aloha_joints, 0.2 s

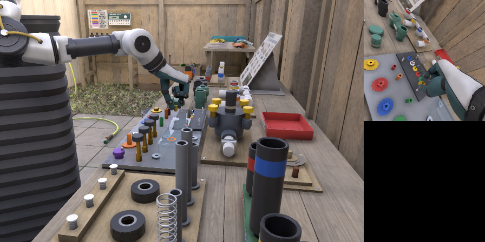R joints -4 29 99 28 -53 2, 442 -379 78, 6 0 -100, 100 5 6, 0, tips 15 35 124, 16 58 126, 6 44 69, -10 41 61, -21 40 56. Torso joints 450. Base. Camera 127 -1180 326, 36 87 -33, 92 -39 0
[-0.074, 0.514, 1.732, 0.487, -0.933, 0.036, 0.00, 0.015, 0.035, 0.124, 0.016, 0.058, 0.126, 0.006, 0.044, 0.069, -0.010, 0.041, 0.061, -0.021, 0.040, 0.056, 0.450, 0.000, 0.000, 0.000]

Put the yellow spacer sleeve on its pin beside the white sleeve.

[0.077, 0.380, 1.651, 0.347, -1.017, 0.054, 0.00, 0.016, 0.041, 0.123, 0.017, 0.052, 0.124, 0.006, 0.043, 0.069, -0.010, 0.041, 0.061, -0.021, 0.039, 0.056, 0.450, 0.000, 0.000, 0.000]
